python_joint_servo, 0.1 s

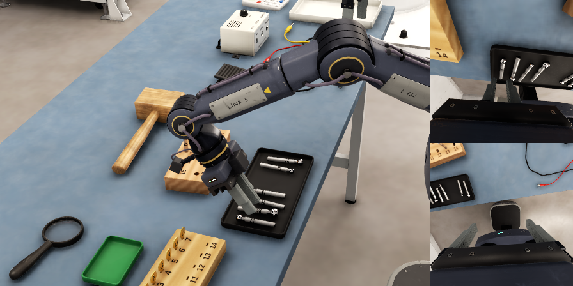R joints -32 29 20 83 -22 86 56, 375 39 291, 0 0 -100, 0 -100 0, 110. L joints 22 53 -5 56 -22 96 -10, 456 441 57, -54 -8 -84, 14 -99 0, 22. Torso joints 526. Camera 60 1336 872, 38 -73 -56, -90 -44 -5
right.servo_j([-0.558, 0.507, 0.357, 1.448, -0.387, 1.507, 0.981])
right.gripper.move(0.110)
left.servo_j([0.391, 0.924, -0.079, 0.973, -0.384, 1.681, -0.168])
left.gripper.move(0.022)
torso.move(0.526)

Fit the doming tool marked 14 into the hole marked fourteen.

right.servo_j([-0.558, 0.508, 0.357, 1.451, -0.387, 1.503, 0.981])
left.servo_j([0.411, 0.945, -0.052, 0.973, -0.405, 1.673, -0.156])
torso.move(0.528)
